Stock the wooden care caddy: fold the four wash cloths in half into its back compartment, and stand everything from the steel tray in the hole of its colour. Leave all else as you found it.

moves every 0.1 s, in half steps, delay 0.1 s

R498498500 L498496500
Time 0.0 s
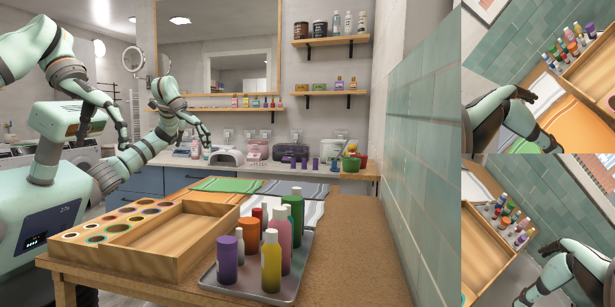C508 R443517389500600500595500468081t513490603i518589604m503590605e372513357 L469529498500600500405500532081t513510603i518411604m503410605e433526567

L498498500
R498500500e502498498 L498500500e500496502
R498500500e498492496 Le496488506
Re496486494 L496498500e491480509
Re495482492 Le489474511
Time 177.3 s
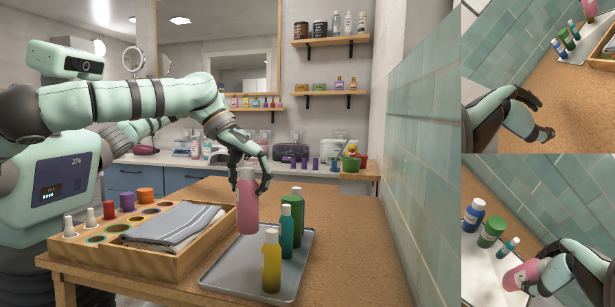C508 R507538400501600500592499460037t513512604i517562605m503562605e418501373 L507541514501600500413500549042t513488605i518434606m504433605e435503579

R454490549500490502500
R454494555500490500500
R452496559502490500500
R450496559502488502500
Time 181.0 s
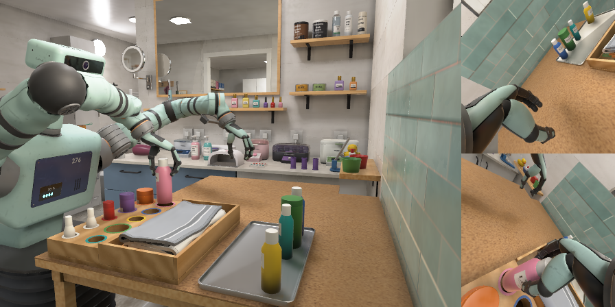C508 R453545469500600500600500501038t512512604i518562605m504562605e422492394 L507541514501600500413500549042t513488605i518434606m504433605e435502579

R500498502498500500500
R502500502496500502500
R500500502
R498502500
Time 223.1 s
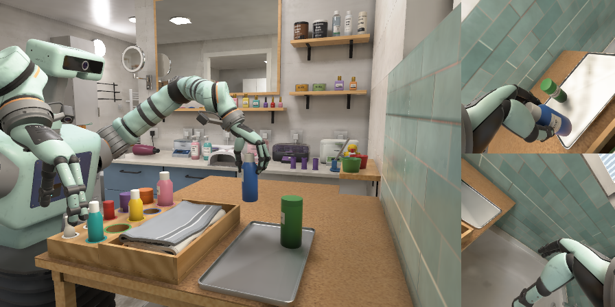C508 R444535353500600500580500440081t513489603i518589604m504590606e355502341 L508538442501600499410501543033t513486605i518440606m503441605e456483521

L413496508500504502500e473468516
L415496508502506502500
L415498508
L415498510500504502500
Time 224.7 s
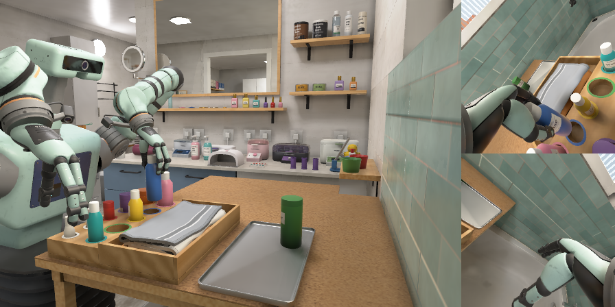C508 R443535353500600500580500440081t513489603i518589604m504590606e355502341 L449542452500600499417501555033t512486605i518440606m503441605e446474535

L488524505
L494520504
L498514502
L498506502
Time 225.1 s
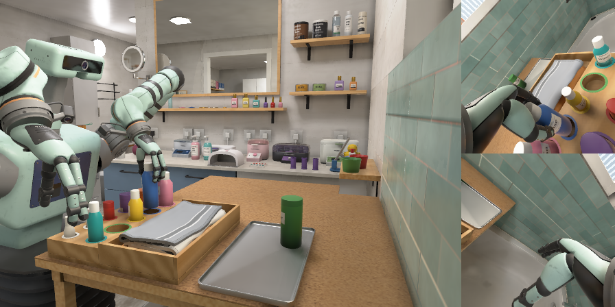C508 R444535353500600500580500440081t513489603i518589604m504590606e355502341 L448547453500600500417500555033t512486605i518440606m503441605e447475533

hold
hold
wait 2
L500496502
L502496502
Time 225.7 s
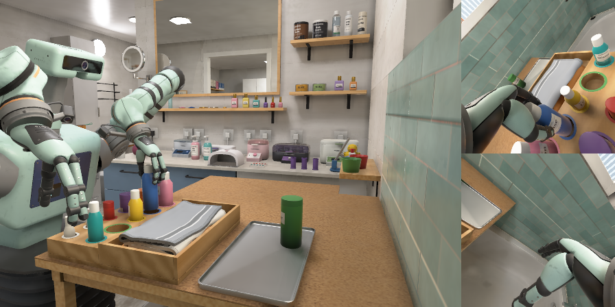C508 R443535353500600500580500440081t513489603i518589604m504590606e355502341 L448547453500600500417500555033t512486605i518440606m503441605e447475533

hold
hold
L498500500500500502500
L500502500
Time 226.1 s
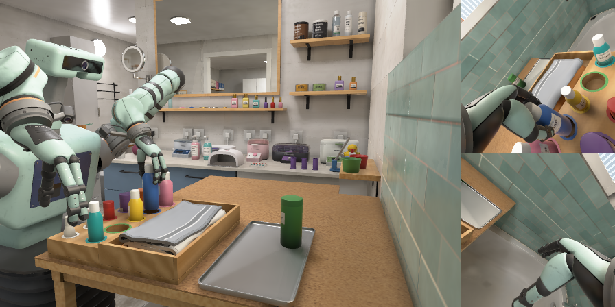C508 R443535353500600500580500440081t513489603i518589604m504590606e355502341 L448547452499600500417500555033t512486605i518440606m503441605e448475533

L500502502500502502500
L498504502
L498504502500500500500
L498504502
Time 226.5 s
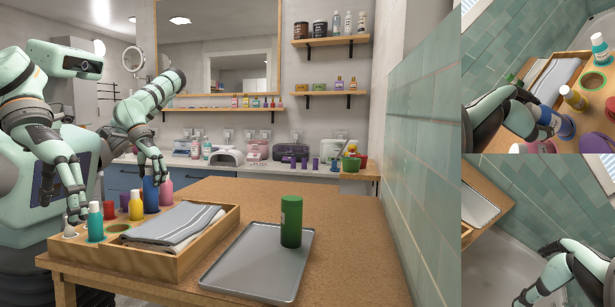C508 R444535353500600500580500440081t513489603i518589604m504590606e355502341 L448549452498600500417499556033t512486605i518440606m503441605e449476532

L498506502
L498508502
L498510504
L500512504
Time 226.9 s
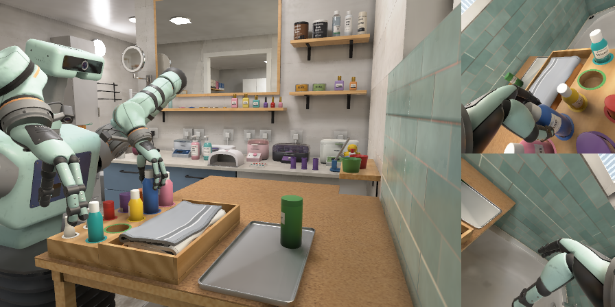C508 R443535353500600500580500440081t513489603i518589604m504590606e355502341 L448551452499600500417499556033t512486605i518440606m503441605e449477531

L500512502
L498512502
L498512502
L498510502
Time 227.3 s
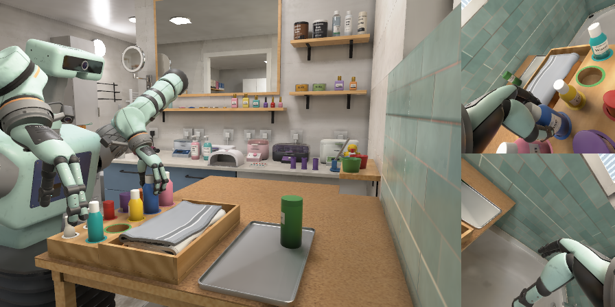C508 R443535353500600500580500440081t513489603i518589604m504590606e355502341 L448555452499600500417499556033t513486605i518440606m503441605e451478529

L498508504
L498506504
L498502502
L500500502
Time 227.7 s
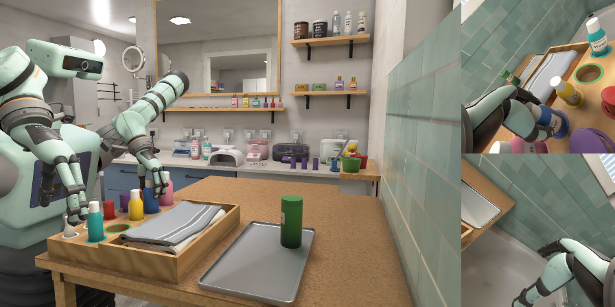C508 R444535353500600500580500440081t513489603i518589604m504590606e355502341 L448557452499600500417499556033t512486605i518440606m503441605e452479528

Lt503479495m501505499
hold
hold
L498498502t501489498i499508498m500503499
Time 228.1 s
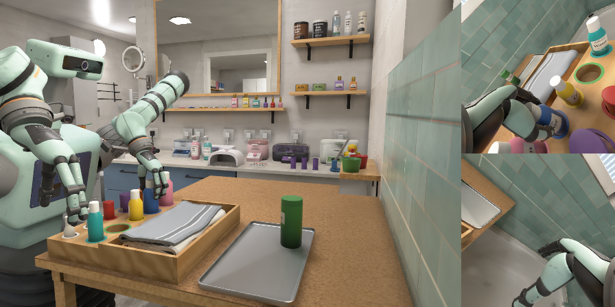C508 R443535353500600500580500440081t513489603i518589604m504590606e355502341 L448557452499600500417499556033t513486605i518440606m503441605e452479529

Lt499500500i500501500m499500500
Lt499501500i500499500m500499500
Lt500501500i500498500m500498500
Lt500501500i500498500m500497500
Lt500502500i500497500m500497500
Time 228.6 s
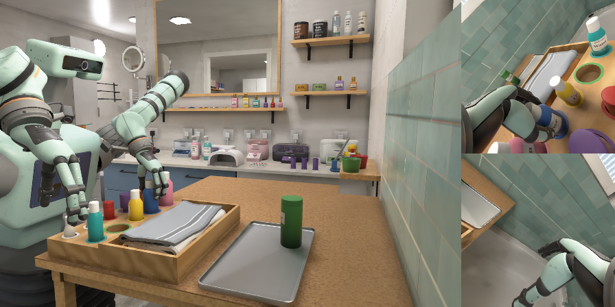C508 R443535353500600500580500440081t513489603i518589604m504590606e355502341 L448557452499600500417499556038t513488605i518437606m503439605e452479528

Lt500508500i500491500m500491500
Lt500508500i500490500m500489500
Lt500505500
Lt500501500
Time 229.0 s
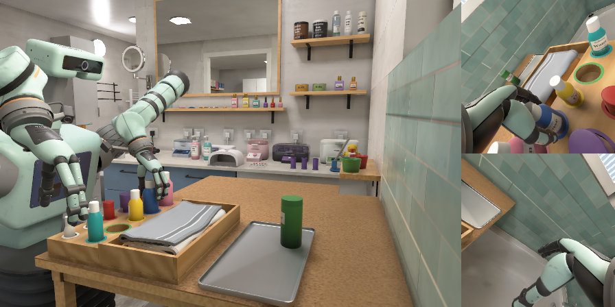C508 R443535353500600500580500440081t513489603i518589604m504590606e355502341 L448557452498600500417499556054t513495605i518428606m503429605e452479528

hold
hold
L498488502
L498476504
L498466504
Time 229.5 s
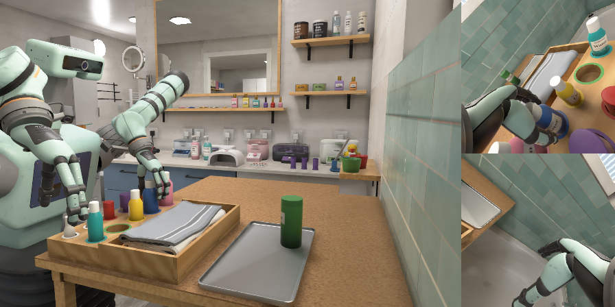C508 R444535353500600500580500440081t513489603i518589604m504590606e355502341 L448556452498600500417499556055t513495605i518427606m503427605e451478530

L498460502
L498456502
L500454502
L502454500
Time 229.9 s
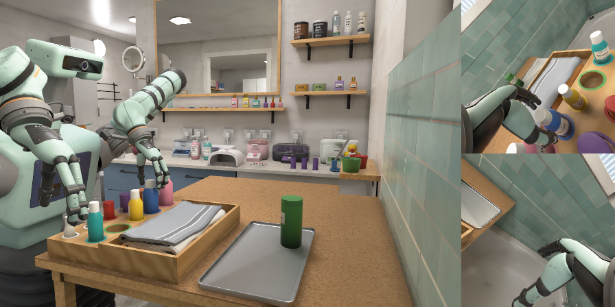C508 R443535353500600500580500440081t513489603i518589604m504590606e355502341 L448547452498600500417499556055t513495605i518427606m503427605e447475534

L508458501t500504500i500496500m501496500
L522470496t500505500i500495500m501494500
L537484489500498500500
L551494484
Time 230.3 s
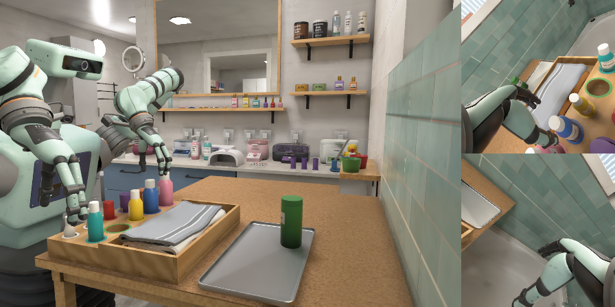C508 R443535353500600500580500440081t513489603i518589604m504590606e355502341 L452540451498600500417499556063t513498605i518423606m504423605e447475535

L562500478500498498500
L570504475498496498500
L576504475
L580504476498498498500
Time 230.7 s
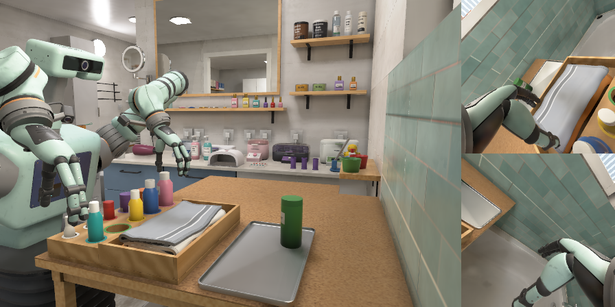C508 R444535353500600500580500440081t513489603i518589604m504590606e355502341 L466540446498600500416498554065t513500605i518422606m504421605e453480531

L580506474500496498500
L580506472500496498500
L580504472498496498500
L580504474e521526463
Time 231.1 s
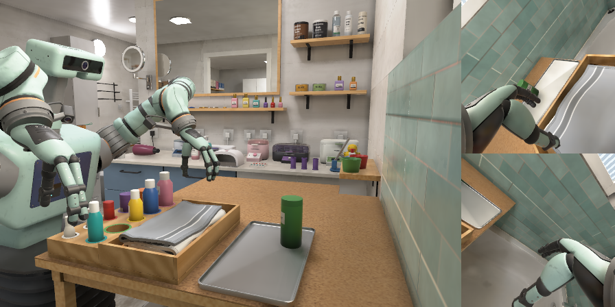C508 R444535353500600500580500440081t513489603i518589604m504590606e355502341 L484542439498600501414498552066t513500605i518422606m504421605e458486524

L582504474498498496500
L580504474498496496500
L576504473
L570504477498496498500
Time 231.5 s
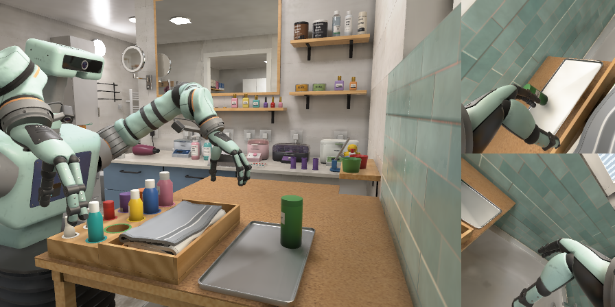C508 R443535353500600500580500440081t513489603i518589604m504590606e355502341 L503544433499600500413499550066t513500605i518422606m504421605e462493515

L562504480
L553502482
L547500483
L547500485
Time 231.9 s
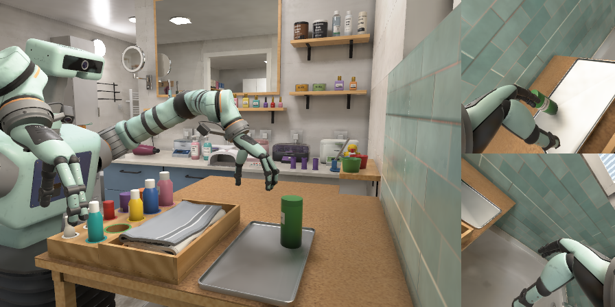C508 R444535353500600500580500440081t513489603i518589604m504590606e355502341 L516545428499600500413499549066t513500605i518422606m504421605e464500506

L547500485
L547500483
L547502483
L543500485
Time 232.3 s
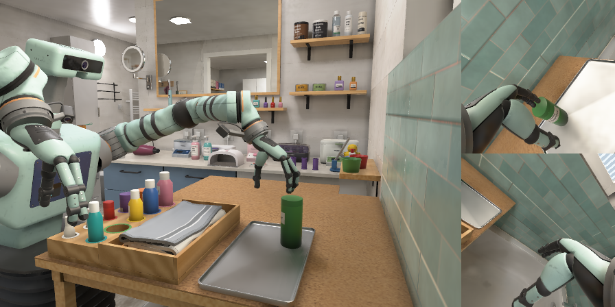C508 R444535353500600500580500440081t513489603i518589604m504590606e355502341 L527545424499600500413499549066t513500605i518422606m504421605e464507495

L535504489
L520514495
L508522501
L502526502
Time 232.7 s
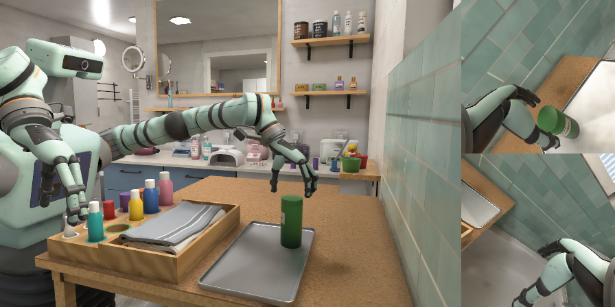C508 R443535353500600500580500440081t513489603i518589604m504590606e355502341 L535548421499600500413499549066t513500605i518422606m504421605e461515483

L498528504
L494520504
L494512506
hold
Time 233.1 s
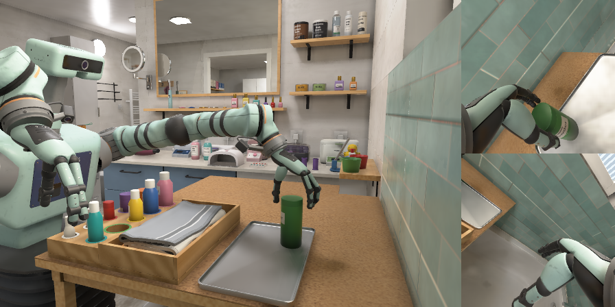C508 R444535353500600500580500440081t513489603i518589604m504590606e355502341 L535553421500600500413500549066t513500605i518422606m504421605e462516485

L496500506
hold
hold
hold
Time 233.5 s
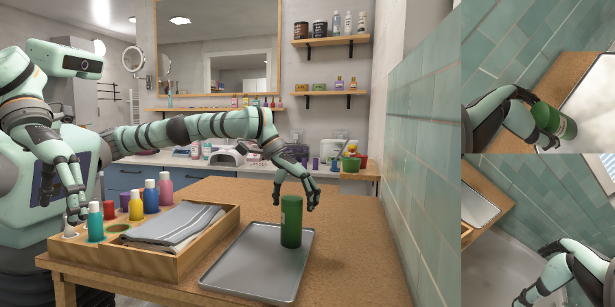C508 R443535353500600500580500440081t513489603i518589604m504590606e355502341 L535554421500600500413500549066t513500605i518422606m504421605e462517485

hold
L494496506t500497500i500502500m500505500
L492496505
Lt500496500m500505500
Lt500497500i500502500m500505500
Lt500497500i500502500m500505500
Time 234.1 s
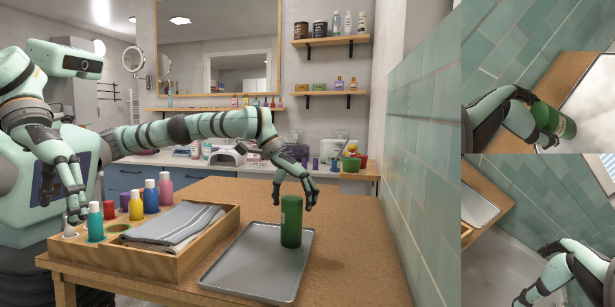C508 R443535353500600500580500440081t513489603i518589604m504590606e355502341 L535554421500600500413500549059t513497605i518424606m504426605e463516486

Lt500497500i500502500m500505500
Lt500497500i500502500m500505500
Lt500497500i500503500m500505500
Lt500497500m500505500
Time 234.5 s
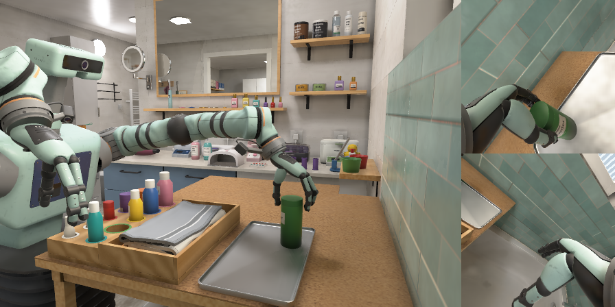C508 R443535353500600500580500440081t513489603i518589604m504590606e355502341 L535554421500600500413500549052t513493605i518426606m504432605e463516486

Lt500496500m500505500
Li500503500m500502500
L496496506t500501500m499500500
L494488506
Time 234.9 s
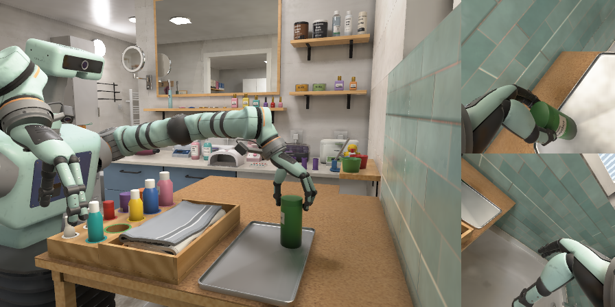C508 R443535353500600500580500440081t513489603i518589604m504590606e355502341 L535554421500600500413500549046t513491605i518430606m504435606e463516486

L492478505i500503500
L487470507i500504500
L483466507
L479466509i500505500
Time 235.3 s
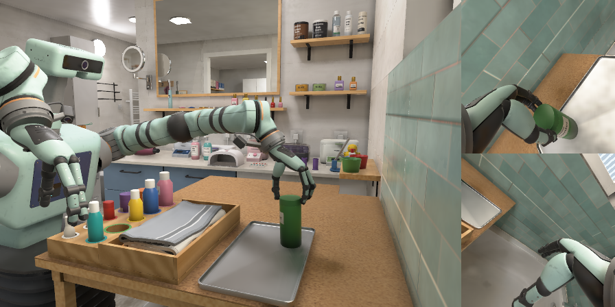C508 R443535353500600500580500440081t513489603i518589604m504590606e355502341 L533549422500600500413500548046t513492605i518433606m503435606e463513488

L473468508i500506500e501470518
L465466508i500506500e500466526
L459464509i500507500e500468532
L455464511i500507500e498464532
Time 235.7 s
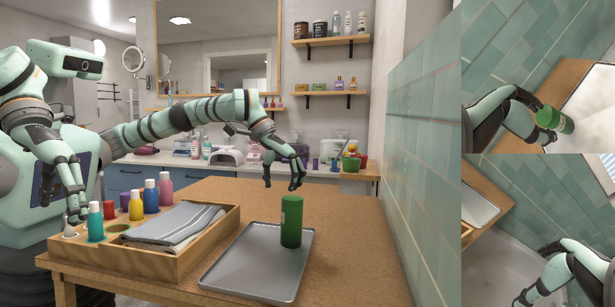C508 R443535353500600500580500440081t513489603i518589604m504590606e355502341 L527542423500600500413501548042t513493605i518440606m503435606e463504495

L451464510i500508500e496466526
L449466506i500508500
L446472502i500508500
L442482498i500508500
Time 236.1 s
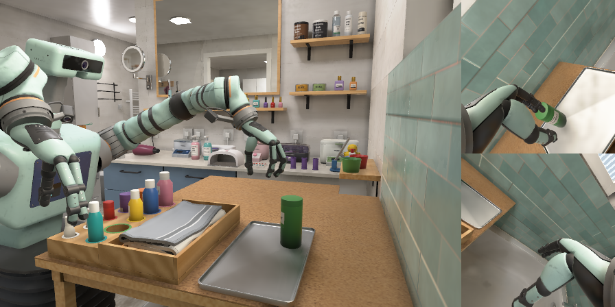C508 R443535353500600500580500440081t513489603i518589604m504590606e355502341 L516535423500600500413501548038t513493605i518449606m503435606e462496502

L436486493i500508499
L429492489t500497500i500504499m501502500
L421496486t500489499i499507497m501505499
L419496486t500497500i500502500m500504500
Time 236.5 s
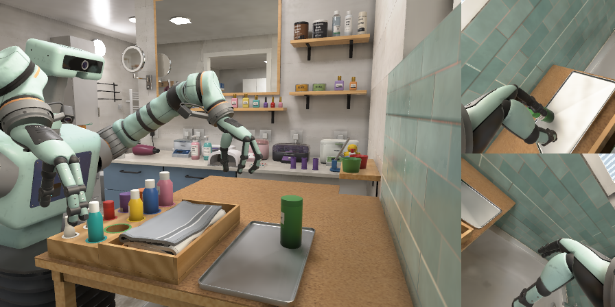C508 R444535353500600500580500440081t513489603i518589604m504590606e355502341 L501534420501600500413501548030t513490605i518457605m504437605e459490505

L419496486500502500500t500494500m500505500e479472490
L419498484t500494500m500505500
L417496484m500505500
L417496484t500493500m500505500
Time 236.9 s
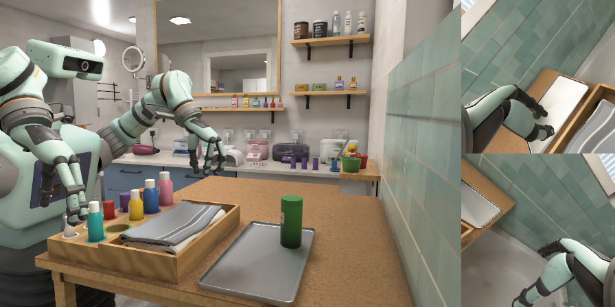C508 R443535353500600500580500440081t513489603i518589604m504590606e355502341 L483534416501600499413501549019t513482605i518458606m504443605e453483503

L419496486502502502500t500494500m500505500
L420496492t500494500m500505500
L422498500t500494500m500505500
L425498511t499494500m500505500
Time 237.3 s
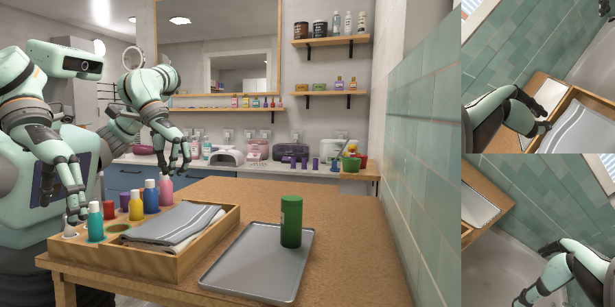C508 R443535353500600500580500440081t513489603i518589604m504590606e355502341 L465534414500600500413500550009t513475605i518458605m504449605e447477500

L426498519500502500500t499494500m500505500
L428498523t500494500m500505500
L432500523t500494500m500505500
L438500522t500494500m500505500
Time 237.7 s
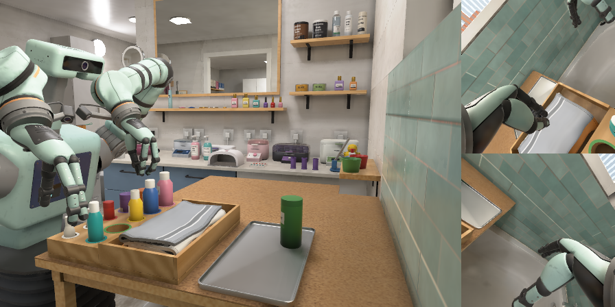C508 R443535353500600500580500440081t513489603i518589604m504590606e355502341 L449535418501600500414501550000t513469605i518458605m504455606e441472502

L445500518500502502500t500494500e496494502
L453502515t501492497i499505498m500503498e504504498
L463508515t501489496i499508497m500504498e508508495
L473514512t501492497i499506498m500503499e513514493
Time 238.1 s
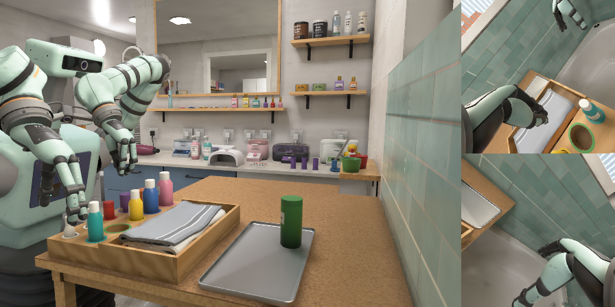C508 R443535353500600500580500440081t513489603i518589604m504590606e355502341 L439536421500600500414501551000t512465604i518458605m504458605e441471502

L479516509t501496499i500503499m500501500e509510491
L486522505
L492522503t501497499
L496518504t501497499i500502499
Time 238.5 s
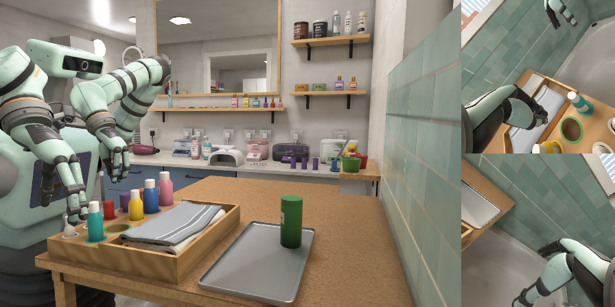C508 R443535353500600500580500440081t513489603i518589604m504590606e355502341 L436541422500600500414500551000t512465605i518458605m503459605e442472500

L498510504
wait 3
Lt501497499i500499500
hold
hold
Lt500496498
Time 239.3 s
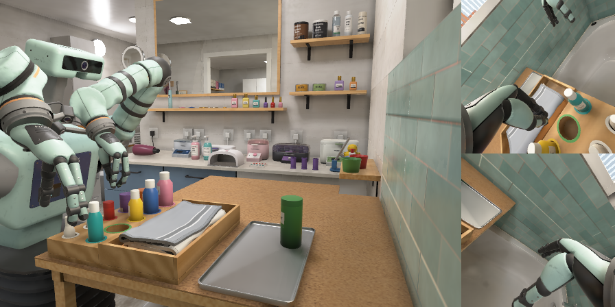C508 R443535353500600500580500440081t513489603i518589604m504590606e355502341 L436543422500600500414500551000t512467604i518460605m503459605e442472500

hold
Li500500499
L500498502
L506498502t500502501i501493502m500494502
L516498503t500519502i503476504m500478503
L526496504t501532500i501463501m500470501
L536496505t501531499i500467499m500471499
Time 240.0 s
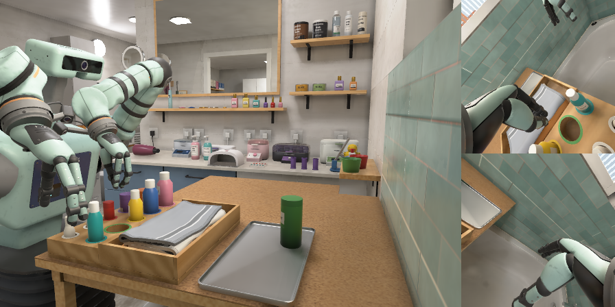C508 R443535353500600500580500440081t513489603i518589604m504590606e355502341 L438543422500600500414500551015t511475606i519449608m503447607e444474501

L546496503
L554496502500498500500t500509499i499488497m500490499
L560494502i499496498m500495499
L562496504t501500500
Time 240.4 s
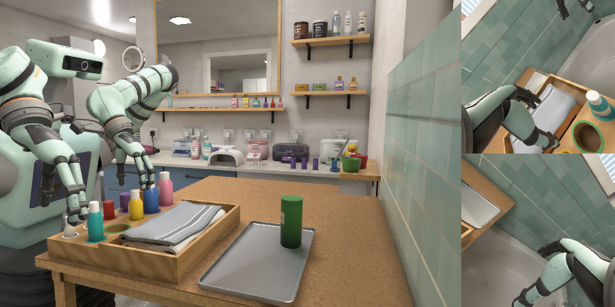C508 R444535353500600500580500440081t513489603i518589604m504590606e355502341 L449543422500600500414500550066t512501604i518420606m503423606e449478504

L562496504t501499500
L562498506500498498500
L566500509
L570500509
